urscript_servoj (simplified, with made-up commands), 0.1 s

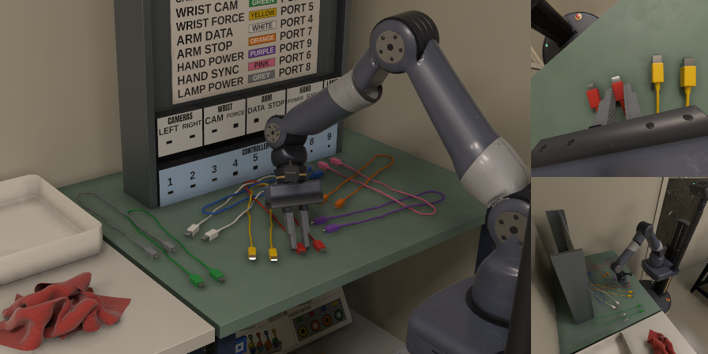R joints -13 50 77 15 75 -152, 464 151 17, -42 16 -89, 37 93 0, 16. Torso joints 437. Base. Camera -599 1120 795, 71 -58 -40, -63 -78 2
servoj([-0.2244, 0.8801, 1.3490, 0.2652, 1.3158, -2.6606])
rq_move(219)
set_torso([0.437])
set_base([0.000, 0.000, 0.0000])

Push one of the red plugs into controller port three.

servoj([-0.2236, 0.8674, 1.3458, 0.2637, 1.3313, -2.6570])
rq_move(255)
set_base([0.000, 0.000, -0.0006])
